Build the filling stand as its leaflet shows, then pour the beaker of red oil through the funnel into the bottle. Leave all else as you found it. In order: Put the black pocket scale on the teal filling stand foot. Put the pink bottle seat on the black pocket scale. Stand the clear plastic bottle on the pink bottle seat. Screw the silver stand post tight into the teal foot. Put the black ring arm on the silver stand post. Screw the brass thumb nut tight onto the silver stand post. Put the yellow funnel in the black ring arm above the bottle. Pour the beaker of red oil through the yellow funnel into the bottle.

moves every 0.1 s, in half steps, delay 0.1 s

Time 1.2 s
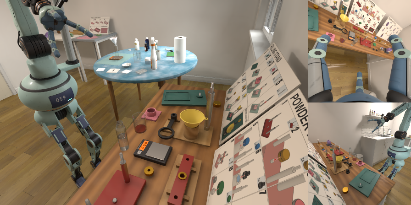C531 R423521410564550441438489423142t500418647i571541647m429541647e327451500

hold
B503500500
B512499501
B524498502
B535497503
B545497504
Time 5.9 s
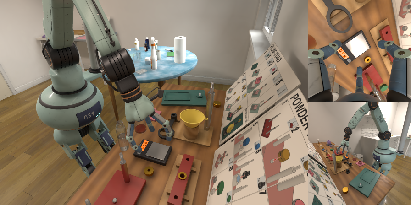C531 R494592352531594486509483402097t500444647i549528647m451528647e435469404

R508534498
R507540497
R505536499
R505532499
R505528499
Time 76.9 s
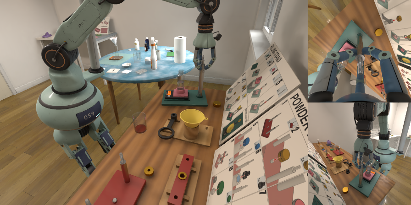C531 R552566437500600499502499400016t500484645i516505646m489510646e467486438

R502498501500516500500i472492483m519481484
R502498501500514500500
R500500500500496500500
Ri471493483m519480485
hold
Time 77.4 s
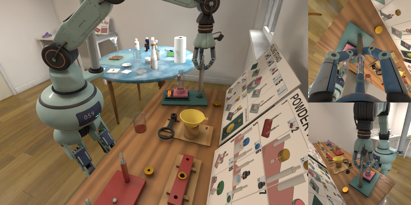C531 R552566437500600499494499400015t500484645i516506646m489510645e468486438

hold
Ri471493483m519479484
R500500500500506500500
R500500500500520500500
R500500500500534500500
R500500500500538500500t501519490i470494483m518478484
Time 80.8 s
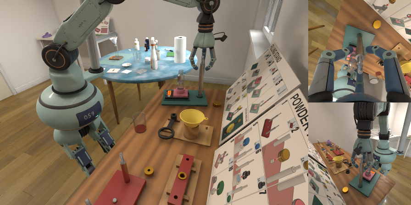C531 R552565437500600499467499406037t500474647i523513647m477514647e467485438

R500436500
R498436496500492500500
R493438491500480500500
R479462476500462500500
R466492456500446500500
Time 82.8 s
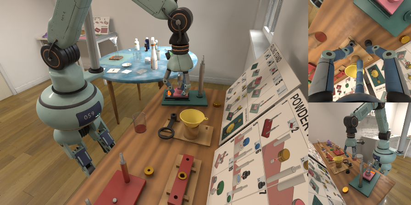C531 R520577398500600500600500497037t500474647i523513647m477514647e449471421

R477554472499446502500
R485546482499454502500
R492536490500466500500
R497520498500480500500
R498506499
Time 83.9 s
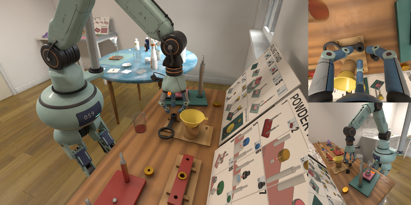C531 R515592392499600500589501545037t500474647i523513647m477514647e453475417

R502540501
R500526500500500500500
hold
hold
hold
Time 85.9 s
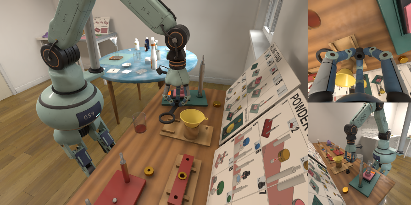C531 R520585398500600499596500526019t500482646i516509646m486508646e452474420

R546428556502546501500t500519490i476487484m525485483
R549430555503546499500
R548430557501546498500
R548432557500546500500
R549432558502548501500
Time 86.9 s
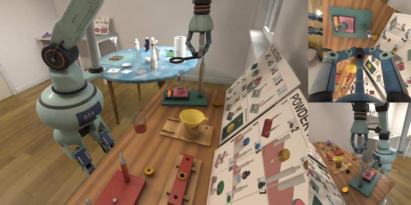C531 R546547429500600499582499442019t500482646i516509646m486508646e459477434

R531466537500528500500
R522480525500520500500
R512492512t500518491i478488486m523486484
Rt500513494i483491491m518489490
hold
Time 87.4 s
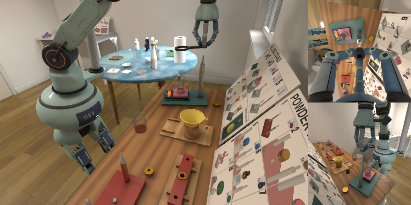C531 R552541437500600499569499428019t500482646i516509646m486508646e466484438

hold
R500520500502504501500m518489489
R502540501501506503500
R502544501498506503500
R502538501499504502500
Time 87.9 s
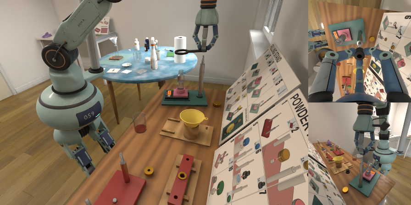C531 R553546437499600499567500426019t500481646i516509646m486508646e467484438

R500532500
R498524499
R500514500
R500504500
hold
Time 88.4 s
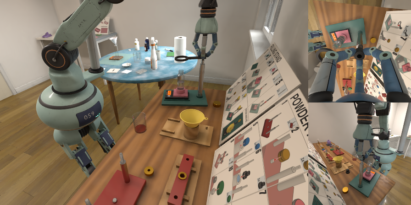C531 R553553437498600499566500425019t500481646i516509646m486508646e467485438

hold
hold
R500504500
R500508500
R500510500
R499510502
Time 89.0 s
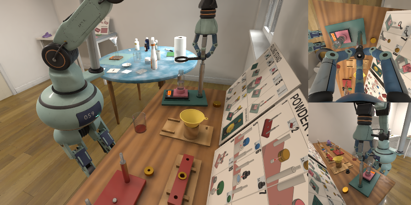C531 R553554437498600499566500425019t500481646i516509646m486508646e467485438

R499510502
R500510500
R502512501t500515492i481489488m521488486
R502512501t500518491i478487486m523487484
R499510502t500513494i483490490m519490489
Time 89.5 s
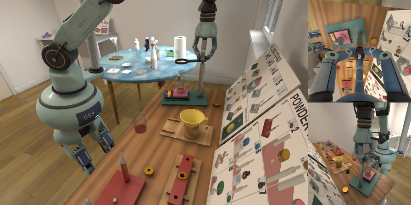C531 R553556437498600499566500425019t500482646i516509646m486508646e467485438

R499510502t500515492i481489488m521488487
R502510501t500514493i482490489m519489488
R501510503t500516492i479488487m522487486
Rt500518490i477487485m524486483
Rt500519490i476486484m525485482
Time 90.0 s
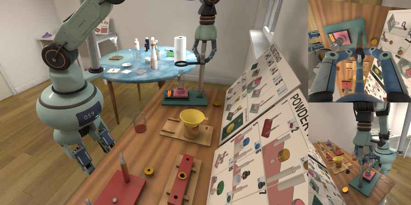C531 R552559437498600499566500425019t500482646i516509646m486508646e468486438

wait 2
Rt500510495i487493493m514492492
Rt500499500i499500500m501500500
Rt500498500i502501500m498501500
Rt500496500i504502500m497502500
R500500500t500491500i507504500m491505499
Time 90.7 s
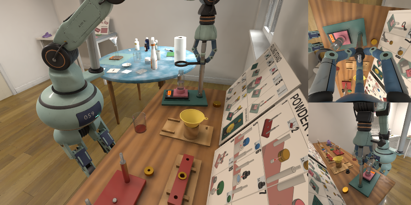C531 R552559437498600499566500425023t500480646i517510646m484509647e468486438

Ri508504500m490505499
Rt500495501i505503501m492504500
Rm497502501
R500500500499500502500m500500501
hold
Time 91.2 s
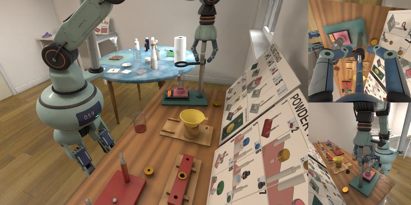C531 R552559437498600499566500425042t500472646i525514647m474515646e468486438

hold
hold
R500484500
R500458500
R495448492
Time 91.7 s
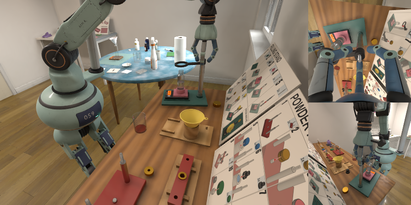C531 R553558437498600498566500425041t500472647i525514647m475514647e468486438

R486452477500496500500
R474474454500492500500
R459500429500488500500
R451518415500486500500
R448524412500484500500
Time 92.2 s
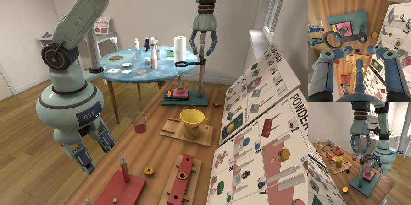C531 R547549428498600498570500429041t500472647i525514647m475514647e462480434

R448528412500484500500
R448530412500484500500
R448528415500484500500
R448528415500484500500
R449532414500484500500
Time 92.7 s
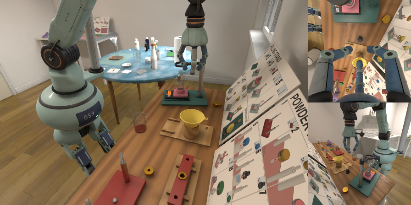C531 R533557404499600499580500440041t500472647i525514647m475514647e452472425

R450532416499486502500
R448534415499486502500
R448534415500484500500
R450534416500484500500
R448536415500484500500
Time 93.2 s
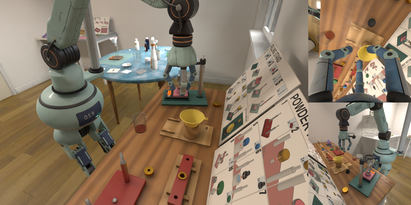C531 R519566381499600500588501453041t500472647i525514647m475514647e447471416

R450538416500484500500
R450538416497484501500
R452540417497484501500
R450542416500484500500
R451544419500486500500
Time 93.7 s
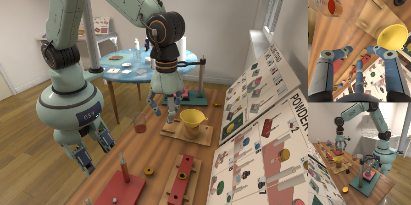C531 R505576358499600499594501467041t500472647i525514647m475514647e445474405

R451546419500486500500
R455548424500484500500
R460548434498486499500
R469548451497488501500
R480542467497492501500
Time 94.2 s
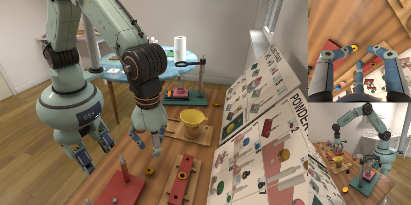C531 R493589337499600501598501481041t500472647i525514647m475514647e443482392

R490530482498494499500
R494514494500498500500
hold
R500500500
hold
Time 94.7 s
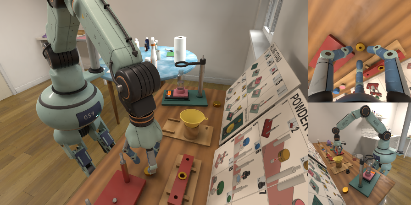C531 R489595332499600500599501485041t500472647i525514647m475514647e444486388

R502508501
R502524501
R503534499498498499500
R503532499
R502530501
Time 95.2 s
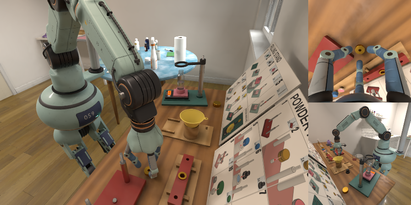C531 R490600332499600499599501486041t500472647i525514647m475514647e445488387

R499528502
R500520500
R500510500
hold
hold
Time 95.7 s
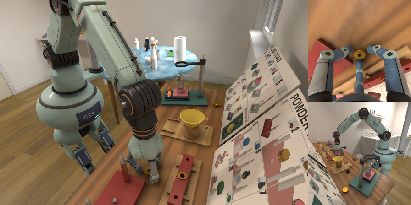C531 R490606332499600499599501486041t500472647i525514647m475514647e446491386

Rt500506500i494497500m506497500
Rt500503499i497498499m504498499
Rt500509497i488493495m512493495
Rt500505500i495497500m505497500
Rt500503501i498499501
Rt500501500i497498499m503499499
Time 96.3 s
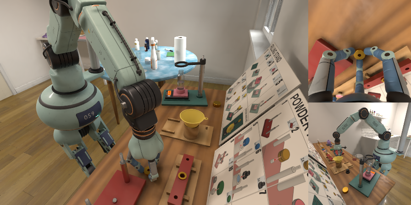C531 R490606332499600499599500486025t500479645i517510645m482510645e446491386

Rt500509495i486492492m514492492
Rt500517490i478487485m523487484
R500496500t500518490i477487485m523487485
R500476500500498500500t500517491i478488486
R504454505500492500500t500516492
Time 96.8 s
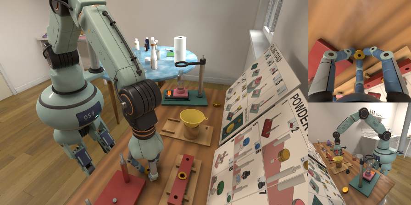C531 R490605332499600499599501486022t500480645i516509645m484509645e446490386

R517436529500468500500
R534426556502444501500
R543428572502434501500
R546440579500434500500
R549444581500432500500
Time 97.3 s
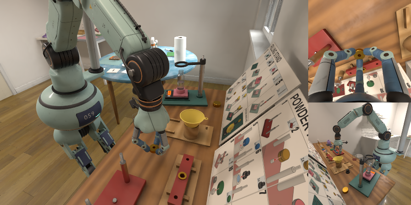C531 R496589342499600499598501522022t500480645i516509645m484509645e445481395

R550446584502432501500
R552446585502432501500
R550450584502434501500
R551452586502434501500
R552452588500432500500
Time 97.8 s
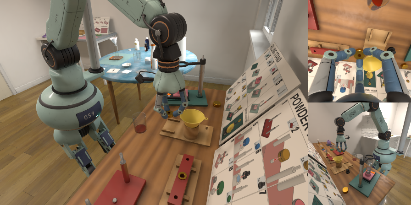C531 R510574365499600499565501576022t500480645i516509645m484509645e446473409

R552452588500432500500
R551456586502434501500
R552456588503434499500
R552456588503434499500
R552456588502434501500
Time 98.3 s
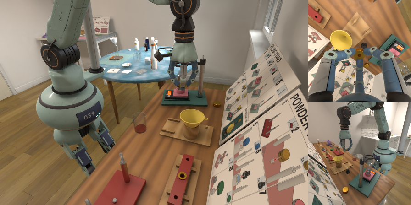C531 R524562389499600499507501600022t500480645i516509645m484509645e448471419

R553458590500432500500
R552460588500432500500
R551460589502432501500
R552462588503436499500
R552464588503436499500
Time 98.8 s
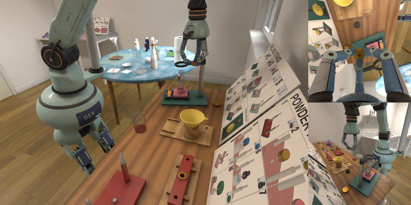C531 R538550413499600499445501584022t500480645i516509645m484509645e455473428

R548466583500438500500
R545472573500446500500
R535482558501458498500
R525490543503468499500
R514494523503482499500
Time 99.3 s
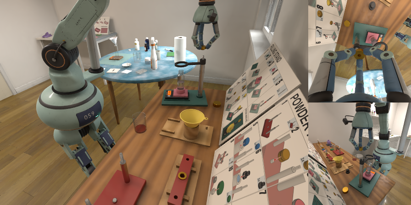C531 R551542434499600499410500545022t500480645i516509645m484509645e464482437

R503500507500494500500
hold
hold
R502514497
R502528497
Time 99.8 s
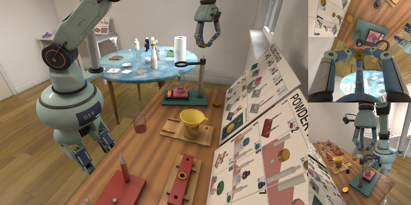C531 R552541437499600499407500537022t500480645i516509645m484509645e466484438

R500534496
R500530496
R499520497
hold
hold
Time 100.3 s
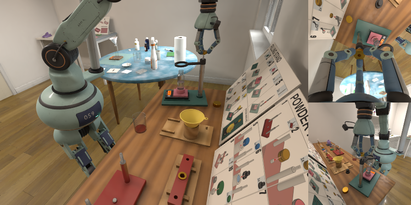C531 R553549436499600499407500537022t500480645i516509645m484509645e466484438

hold
R500500500
R500504500
R500508500
R500510500
R500508500
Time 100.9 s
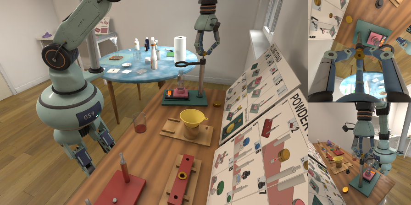C531 R552550436499600499407500537022t500480645i516509645m484509645e466484438

R500510500
R500512500
R501500498
R501492498
hold
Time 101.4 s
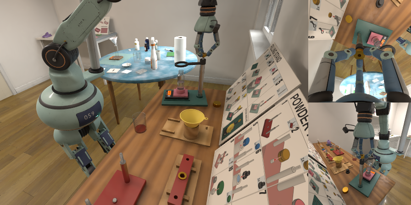C531 R553551437499600499407500537022t500480645i516509645m484509645e466484438

hold
hold
R500490500
R500484500
R498482499
R500484500
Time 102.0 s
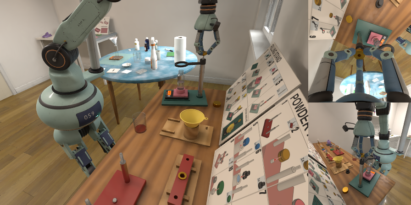C531 R553549436500600499407500537022t500480645i516509645m484509645e466484438

R500488500
hold
hold
hold
R500508500
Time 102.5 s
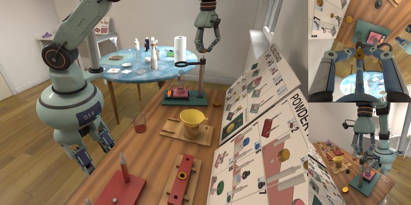C531 R552547436499600499407500537022t500480645i516509645m484509645e466484438

R500512500498500499500
R501510498
R500502500
hold
hold
R500502500
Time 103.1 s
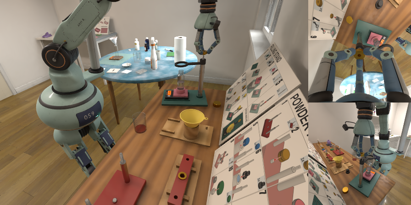C531 R553548436500600498407501537022t500480645i516509645m484509645e466484438

R500506500
R500508500
R500508500
R500508500
R500510500
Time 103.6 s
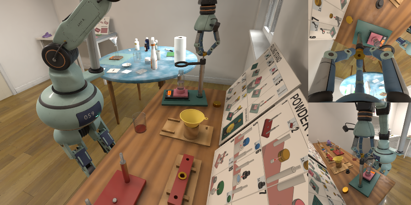C531 R553550436500600498407501537022t500480645i516509645m484509644e466484438

R500512500
R500500500
hold
hold
R500500500
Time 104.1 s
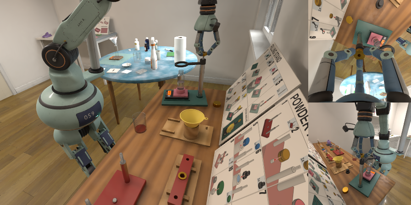C531 R553550436500600498407501537022t500480645i516509645m484509644e466484438

hold
R500498500
R500492500
R500484500
R500482500
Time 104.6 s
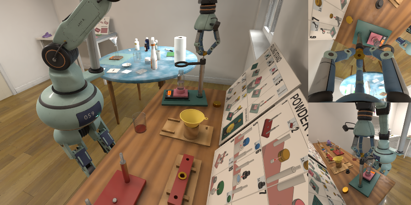C531 R553549436500600498407500537022t500480645i516509645m484509644e466484438

R500484500
hold
hold
hold
R500508500
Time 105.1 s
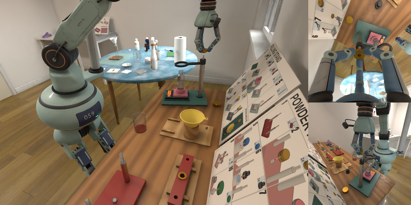C531 R553546436500600498407501537022t500480645i516509645m484509644e466484438

R499516502497500501500
R499512502
hold
R500500500
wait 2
R500504500
R500508500
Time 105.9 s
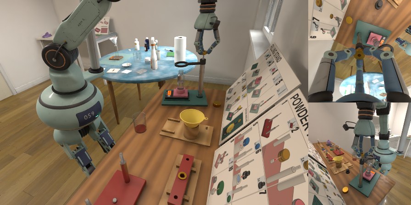C531 R552549437500600497407501537022t500480645i516509645m484509644e466484438

R500508500
R500508500
R500508500
R500510500
R501512498
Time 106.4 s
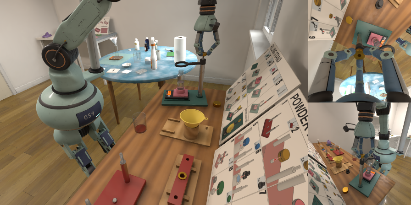C531 R552550437500600497407501537022t500480645i516509645m484509644e466484438

R501508498
hold
hold
R501502498
hold
R499502497500508500500
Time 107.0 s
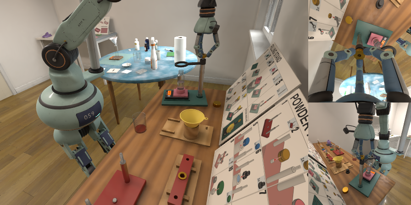C531 R552552437500600497407501537022t500480645i516509645m484509644e466484438

R499500497499546497500
R501500498499584497500
R501498498499602497500
R501498498501608498500
R498498499502608497500
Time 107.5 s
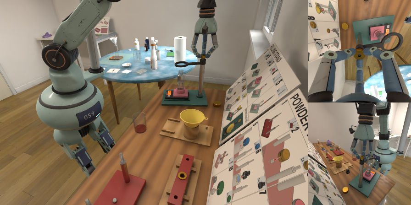C531 R552553437500600497439502579022t500481645i516509645m484510645e466484438

R498498499499610497500
R500498500499608497500
R501498498501608498500
R501498498501608498500
R500498500499606497500
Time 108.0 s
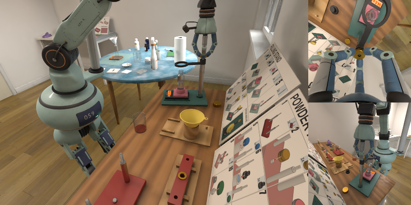C531 R553553437500600497535503594022t500481645i516509645m484510645e466484438

R500498500499606497500
R500498500500608496500
R501498498500608496500
R500498500501608498500
R500498500501606498500
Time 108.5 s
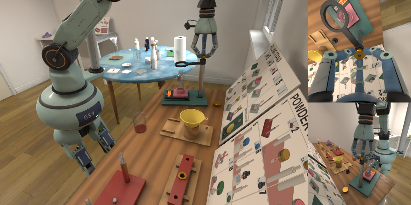C531 R553553437500600497598500520022t500480645i516509645m484510645e466484438

R501500498499606497500
R501498498499606497500
R501498498500606496500
R501500498500608496500
R501498498499608497500
